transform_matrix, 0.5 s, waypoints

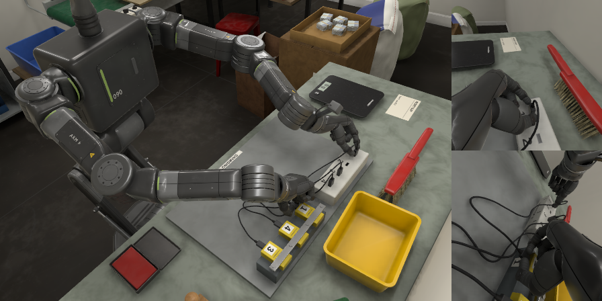R 664 -60 55, 31 2 -95, 5 100 4, 2, tips 20 35 107, 19 58 108, 6 45 62, -10 42 56, -22 41 51. L 726 187 75, 63 -8 -77, -12 -99 0, 8, tips 15 -31 125, 16 -63 126, 6 -44 74, -10 -40 66, -21 -39 59. Base. Camera 830 -561 790, -42 57 -71, 85 52 -8
right matrix: -0.949 0.047 0.312 0.664 0.058 0.998 0.025 -0.060 -0.310 0.041 -0.950 0.055; gripper: 0.002; thumb: 0.020 0.035 0.107; index: 0.019 0.058 0.108; middle: 0.006 0.045 0.062; ring: -0.010 0.042 0.056; little: -0.022 0.041 0.051
left matrix: 0.764 -0.124 0.633 0.726 -0.092 -0.992 -0.082 0.187 0.639 0.005 -0.769 0.075; gripper: 0.008; thumb: 0.015 -0.031 0.125; index: 0.016 -0.063 0.126; middle: 0.006 -0.044 0.074; ring: -0.010 -0.040 0.066; little: -0.021 -0.039 0.059
base: 0.000 0.000 0.000

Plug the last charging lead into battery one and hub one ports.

right matrix: -0.948 0.050 0.314 0.663 0.060 0.998 0.023 -0.060 -0.313 0.040 -0.949 0.054; gripper: 0.000; thumb: 0.021 0.055 0.093; index: 0.023 0.039 0.095; ring: -0.010 0.043 0.056; little: -0.022 0.042 0.051
left matrix: 0.763 -0.123 0.634 0.726 -0.092 -0.992 -0.082 0.187 0.639 0.005 -0.769 0.075; thumb: 0.015 -0.030 0.125; index: 0.015 -0.063 0.126; middle: 0.006 -0.044 0.075
